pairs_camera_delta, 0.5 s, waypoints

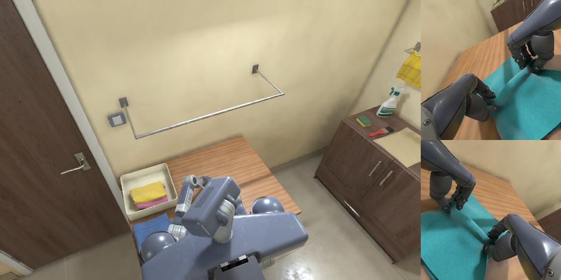R 108 360 1542, -11 63 76, 18 -74 64, 4, tips 16 31 124, 22 50 126, 6 50 124, -13 48 122, -28 49 109. L -6 319 1581, 12 71 69, -65 58 -49, 5, tips 16 -31 124, 22 -49 125, 3 -51 125, -13 -48 122, -28 -88 110. Base. Camera 2159, 0 -70 -72

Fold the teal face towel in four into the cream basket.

R: position x=+2 y=-3 z=-4 rotation rx=-0.4 ry=+0.2 rz=-0.1 grip=-4 thumb thumb_x=+4 thumb_y=+39 thumb_z=-19 index index_x=-4 index_y=-23 index_z=-12 middle middle_x=-1 middle_y=-9 middle_z=-5 ring ring_x=+0 ring_y=-1 ring_z=-1 little little_x=+0 little_y=+0 little_z=+0 | L: position x=-2 y=-3 z=-3 rotation rx=-0.1 ry=-0.2 rz=+0.2 grip=-5 thumb thumb_x=+4 thumb_y=-39 thumb_z=-19 index index_x=-4 index_y=+22 index_z=-11 middle middle_x=+1 middle_y=+11 middle_z=-6 ring ring_x=+0 ring_y=+0 ring_z=-1 little little_x=+1 little_y=+0 little_z=+0 | base forward=+0 left=+0 turn_left=+0.0
